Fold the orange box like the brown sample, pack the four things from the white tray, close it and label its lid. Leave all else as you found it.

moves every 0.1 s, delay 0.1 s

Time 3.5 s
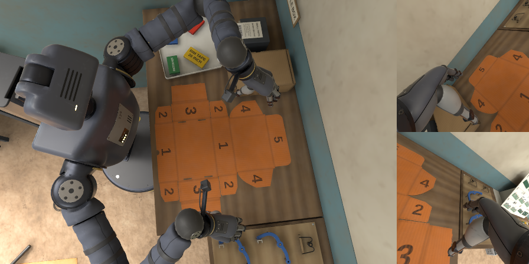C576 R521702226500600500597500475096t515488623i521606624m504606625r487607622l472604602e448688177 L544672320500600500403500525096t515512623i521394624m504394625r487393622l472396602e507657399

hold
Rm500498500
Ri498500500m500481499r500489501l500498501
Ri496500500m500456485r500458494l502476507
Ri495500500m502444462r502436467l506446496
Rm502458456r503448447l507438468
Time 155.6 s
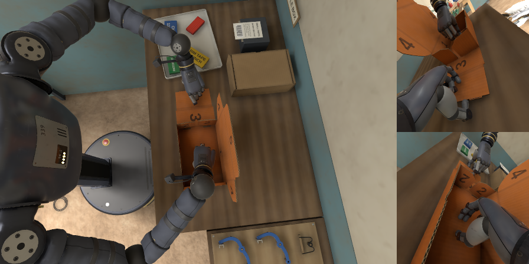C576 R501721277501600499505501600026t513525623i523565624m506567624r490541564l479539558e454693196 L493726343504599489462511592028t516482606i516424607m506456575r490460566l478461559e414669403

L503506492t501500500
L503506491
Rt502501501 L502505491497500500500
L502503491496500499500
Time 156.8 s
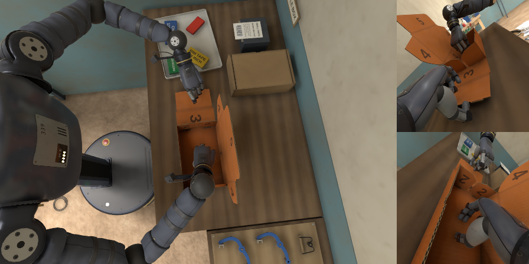C576 R502721277501600498505502600030t512520624i523564624m506566624r491541561l479540555e454692196 L493719340515593466465537586029t516484607i516424607m506456575r490460566l478461559e408672403

Rt504510499i501504501m500502500 L503490487492500498500
Rt504509499r500501500 L503493490t502495498
Rt504508500m500502501r500500502l501499501 L502497503e497496503
Rt504508500 L501501517500500501500t501500500e495492505
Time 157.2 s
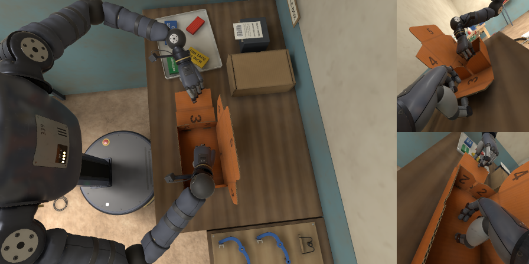C576 R502721277501600499505501600031t512520624i523565624m506567624r490542559l478541554e454692196 L493714338517589459466545583022t518477604i516424607m506456575r490460566l478461559e407672403

Rt504510499i500502501m500499500 L500511521507500503500t500502501
Rt504511499i500501501r500500499l500500499 L500522515513500506500t499503501
R499520500r500501498l500501498 L502526508516500507500t498504502
L503524505515500506500
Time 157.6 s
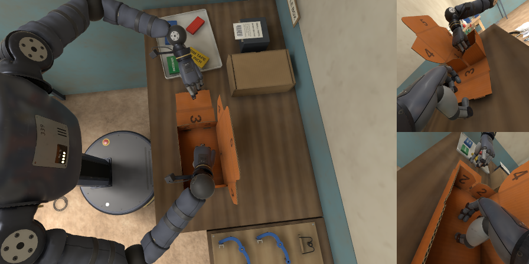C576 R502721277501600499505501600031t512520624i523564624m506567624r490541560l479540554e454692196 L492719345512595470464532588024t518479605i516424607m506456575r490460566l478461559e407670404

Rt504511499 L503516503509500504500t499503501
Rt504510499m500501500
Ri500503500
R499520499t504510500i500504501l500500501 L503501500
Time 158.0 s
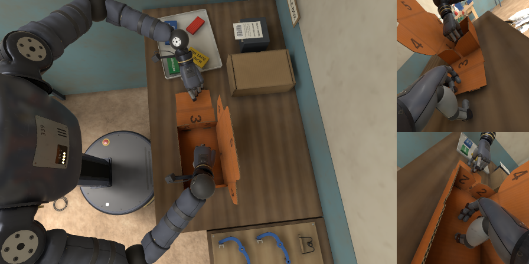C576 R502721277501600499505501600031t512519624i523564624m506567624r490542559l478541553e454692196 L492724346507598481463521590028t517483606i516424607m506456575r490460566l478461559e410669404

Ri500503501r500500501 L503502499
Rt504513499i500501501m500498500r499500500 L503503494
Rr500500498l500500499 L504503488
Rt504512499i500502501m500499500l500500498 L505503485
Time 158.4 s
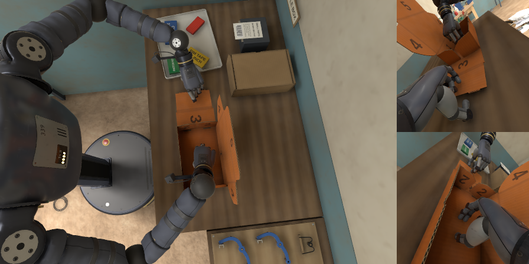C576 R502721277501600498505502600030t512520624i523564624m506567624r490542559l478541554e454692196 L492724344507598481463521590028t517483606i516424607m506456575r490460566l478461559e410670404

Rt504510499i500503501m500501500 L505502486
Rt504509500r500500501l501500500 L504501488498499499500
Rt503508500i500504501m500502501r500500502l501499502 L503499488494500498500t500499500
Rt503507500r500499503l501499503 L503495494490500496500
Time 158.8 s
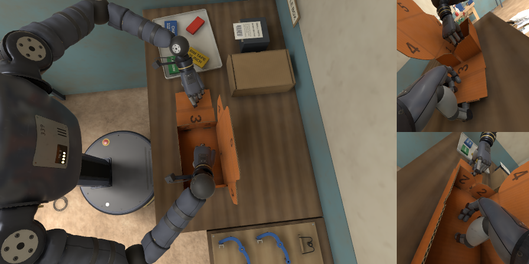C576 R502721277501600498505501600031t512520624i523564624m506567624r490542558l478541552e454692196 L493724338509597479463523590028t516483607i516424607m506456575r490460566l478461559e412671402

Rm500502501r500499503 L503490499486500495500
Rt503506500i501505501r500499503l500500502 L503485500486500495500
Rr500500503l500500502 L503482497490500496500
Rt503505500r500500502 L503479494494500498500e497495504
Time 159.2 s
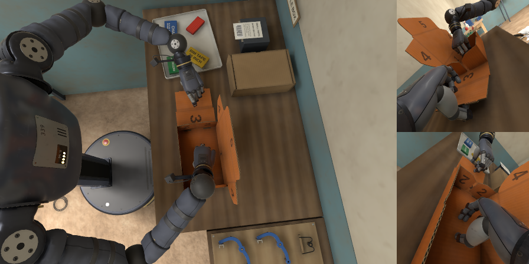C576 R502721277501600498505502600031t512520624i523564624m506567625r490541562l479540555e454692196 L493718336516591462465541584028t516483607i516424607m506456575r490460566l478461559e408674402

Rr500500502l500499502 L504478492496500499500t500499499e501492505
L505476489
Rt503507500i500504501 L505475486501500501500t499499499
Rt504508500i500503501m500501500r500500499l501500499 L505476481504500502500
